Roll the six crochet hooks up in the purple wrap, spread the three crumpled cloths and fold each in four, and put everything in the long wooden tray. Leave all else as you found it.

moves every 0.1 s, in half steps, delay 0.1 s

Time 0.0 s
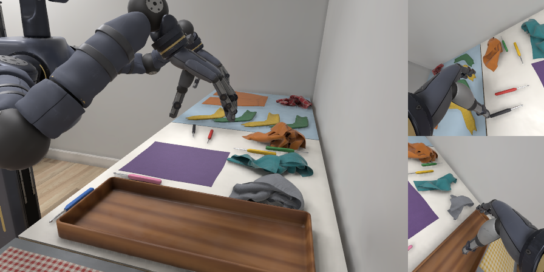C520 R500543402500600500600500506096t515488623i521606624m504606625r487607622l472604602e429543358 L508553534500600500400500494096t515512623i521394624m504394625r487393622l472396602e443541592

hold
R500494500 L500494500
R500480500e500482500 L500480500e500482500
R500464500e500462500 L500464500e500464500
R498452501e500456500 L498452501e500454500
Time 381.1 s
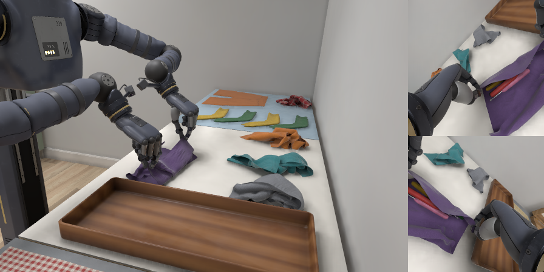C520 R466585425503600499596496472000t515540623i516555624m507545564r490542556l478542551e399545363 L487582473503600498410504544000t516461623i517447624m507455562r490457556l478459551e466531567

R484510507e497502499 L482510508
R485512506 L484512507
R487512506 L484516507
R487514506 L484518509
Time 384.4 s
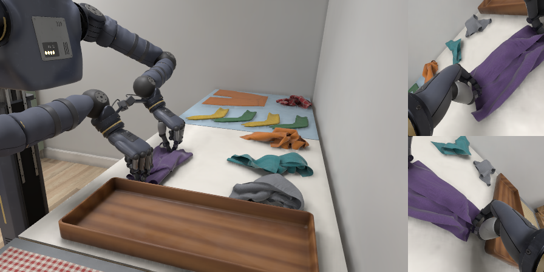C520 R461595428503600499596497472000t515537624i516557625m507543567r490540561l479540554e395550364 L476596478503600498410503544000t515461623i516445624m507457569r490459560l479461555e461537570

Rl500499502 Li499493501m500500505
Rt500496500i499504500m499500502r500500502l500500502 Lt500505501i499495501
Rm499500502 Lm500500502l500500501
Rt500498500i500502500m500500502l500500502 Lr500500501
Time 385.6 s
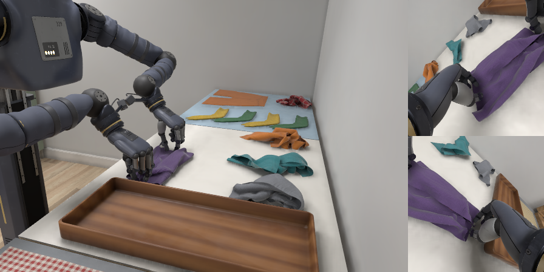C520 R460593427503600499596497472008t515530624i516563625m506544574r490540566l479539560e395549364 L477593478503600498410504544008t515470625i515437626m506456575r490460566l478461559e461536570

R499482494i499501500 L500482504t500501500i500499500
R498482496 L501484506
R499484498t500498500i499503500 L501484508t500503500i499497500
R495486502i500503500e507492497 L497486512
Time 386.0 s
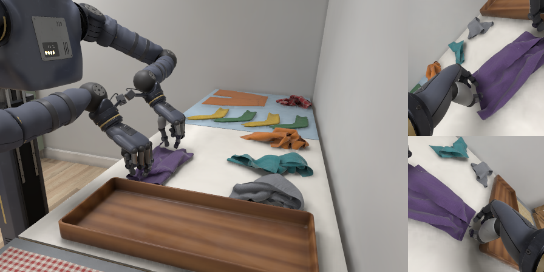C520 R460590427503600499596496472010t515529624i515564625m506544574r490540566l479539560e396548363 L477590479503600498410504544010t515471625i515436626m506456575r490460566l478461559e461535572

R489486505t500496500i500504500 L489488516500498500500t500503500i499497500e499488513
R480486509 L479488522t500503500i500496500
R473486512t501496500i500504500 L470488531500496500500
R468488516t501496500i500504500 L461490537t500504500i500495500
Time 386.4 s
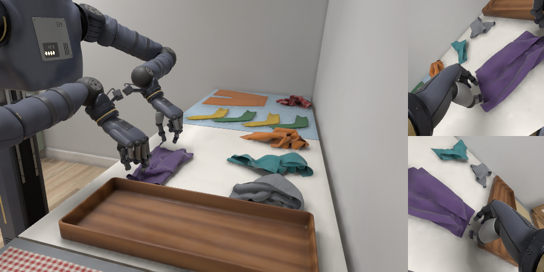C520 R456587428503600499596496472016t515525624i515568625m506544574r490540566l479539560e396547363 L473588484503600498410504543015t515474625i515432626m506456575r490460566l478461559e460533576

R467490519 L460492537500498500500
R478494514 L475496522
L492500508
L500500500
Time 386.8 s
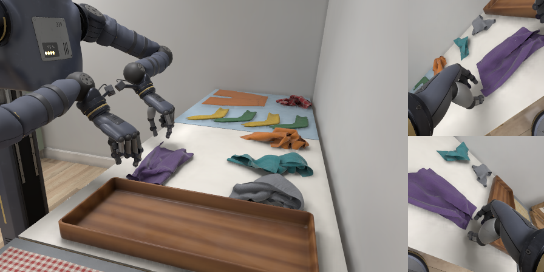C520 R452586431503600499596496472020t515522624i515571625m506544574r490540566l479539560e396549364 L467586489503600498409504542020t515477625i515429626m506456575r490460566l478461559e456532581

hold
hold
hold
R507510506t500503500i500497500l500500499 L501510497t500499500i500502500
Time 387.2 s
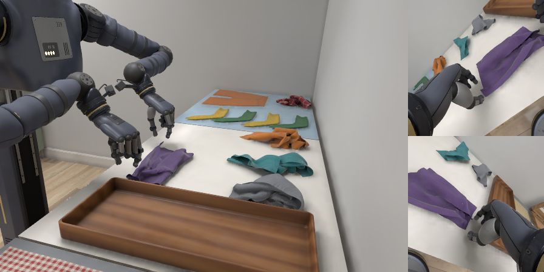C520 R452586431503600499596496472020t515522624i515571625m506544574r490540566l479539560e396549364 L467586489503600498409504542020t515477625i515429626m506456575r490460566l478461559e457532580

R516520511t500508499i500493499m500500498r500500498l500501498 L505520496t500497500i500503500
R518522512t500502500i500498500m499500500r500501500l500501500 L505522496t501493499i501505499m500500499r500500499
R514520511t500507499i501494499m500500498r500500499l500500499 L503520497t500496500i500504500r500499500
R510520509t500499500i500499500m500500501r500500501l500500501 L501518497t500495499i500505499r500500499
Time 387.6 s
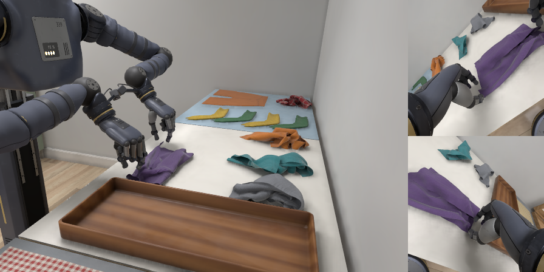C520 R455590434503600499596497472013t515527624i516567625m506544573r490540565l479540559e398551367 L468591488503600498409504542013t515472624i516433625m506456574r490460566l478461559e456534579

R507518506t500506499i500493499m500500499r500500499l500500499 L501516497t500501500i499501500r500500501
R503518503t500499500i499500500m500500501r500500501l500500501e501500502 L501514497t500501500e502502495
R500518500t500506499i500495499m500500499r500500499l500500499 L502514499e502500495
R499516498t499496501i499504501m500500501r500500501l500500501 L500514500
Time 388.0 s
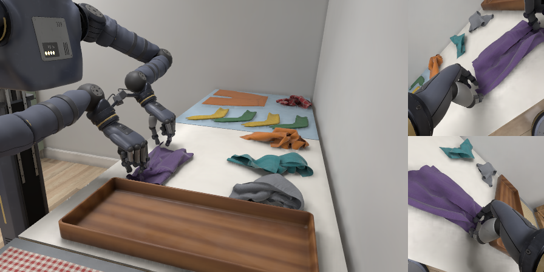C520 R456594434503600499596497472009t515530623i515563624m506543573r490540565l478539559e398552367 L468594488503600498409504542013t515473624i515434625m506456574r490460567l478461559e456535579

R498514501t500496501m500500501 L500512500
L500506500
R500502500i500502500
hold
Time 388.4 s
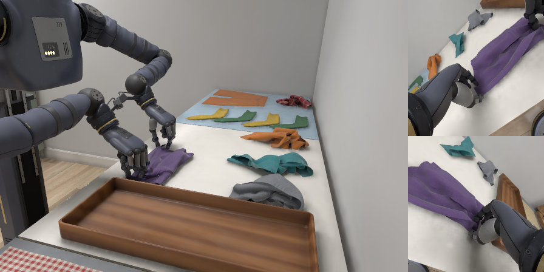C520 R456596434503600499596497472014t515526624i515567625m506543574r490540566l478539560e397552368 L468596488503600498409504542013t515473624i515434625m506456574r490460567l478461559e456536579

Rt500501500i500499500 Lt500498500i500502500
Rt500507499i501493499m500500499r500500499l501500499 Lt501496499i501504499r500500499
Rt501514497i502487497m500500497r500500497l501500497 Lt500498500i500502500
Rt501517495i502484495 Lt500495499i500504499
Rt501512497m500500497r500500497 Lt501490498i501509498m500500497r500500497l501499498
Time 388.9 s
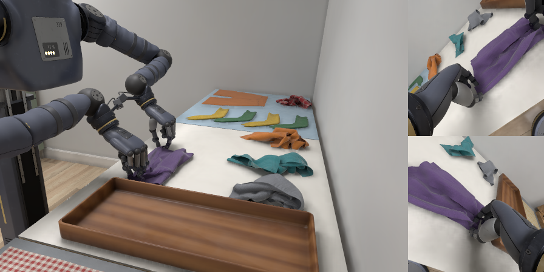C520 R456596434503600499596497472000t516539621i517554622m506543571r490540563l479539557e397552367 L468596488503600498409504542007t515469624i515438625m506456574r490460566l478461559e456536579

Rt500503500i500498500m500500497r500500497l501500498 Lt500499500i500501500m500500501r500499500l501500500
Rt500499501i500501501m500500497l501500498 Lt500497499i500503499m500500499r500500499l500500499
Rt500497501i500502501m500500497r500500497l500500498 Lt500497500i500502500m500500497r500500497l500500498
Rl500500498 Lt500495499i500505499m500500497r500500497
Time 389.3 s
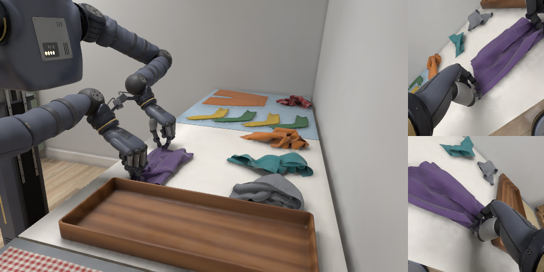C520 R456596434503600499596497472000t516538622i517556623m507544568r490540560l479540555e397552367 L468596488503600498409504542000t516463623i516442624m506456571r490460563l479461557e456536579

Rt499497501i499503501m500499500r499500500l501500500 Lt501491497i502509497m500500497r500500497l501499497
Rt499495502i498506502m500500507r500500506l500499505 Lt501490497i502510497m500500497r500500497l501499498
Rt500502500i499500500m500500506r500500506l500500505 Ll501499498
Rt500501501i500501501m500501505l500500504 Lt500491497i501508497m500500497r500500497l500500498
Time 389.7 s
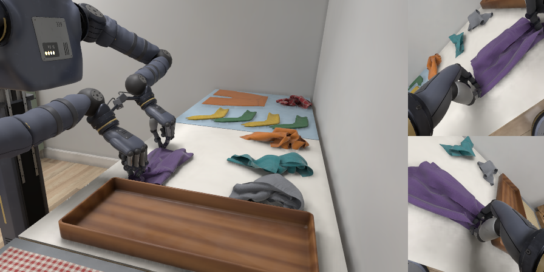C520 R456596434503600499596497472002t515534624i516560625m507543573r490540564l479539558e397552367 L468596488503600498409504542000t516460622i517446623m506456568r490460560l479460555e456536579

Rt500504501i500497501 Lt500490496i501510496m500500497r500499497l500500498
Lt500489496m500500497l500500498
Rt500504500i501496500 Lm500500497l500499498
Rt500506500i501494500 Lm500499498r499499498
